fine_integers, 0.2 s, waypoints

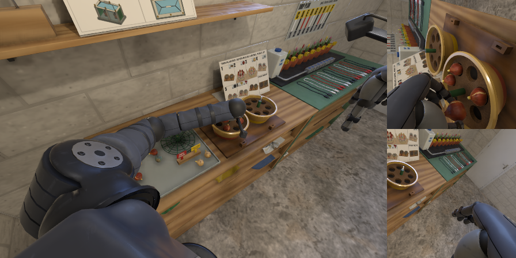R 553 -27 462, 0 0 -100, 100 0 0, 96, tips 15 -12 123, 21 106 124, 4 106 125, -13 107 122, -28 104 102. L 638 322 159, 7 63 -78, -95 29 15, 19, tips 15 -23 124, 15 -68 126, 7 -45 62, -10 -42 56, -22 -42 51. Base. Head 43 47. Camera 108 54 697, 49 46 -74, 68 -73 0
55308,-2692,46194,22212,22210,-14,9600,1495,-1195,12309,2111,10564,12424,395,10617,12530,-1255,10667,12163,-2815,10435,10223,63781,32223,15862,-14956,21358,6996,1864,1524,-2284,12447,1517,-6816,12551,652,-4481,6244,-967,-4212,5623,-2187,-4196,5086,0,0,0,7529,8255

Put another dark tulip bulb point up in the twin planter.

55292,-2666,46201,22214,22215,-6,9600,1493,-1193,12310,2112,10562,12425,393,10616,12531,-1256,10666,12164,-2816,10434,10224,66552,28859,14509,-14446,19671,6694,365,1596,-3340,12241,1657,-5783,12272,654,-4488,6243,-976,-4228,5614,-2141,-4151,5104,-3,9,1,7527,8255
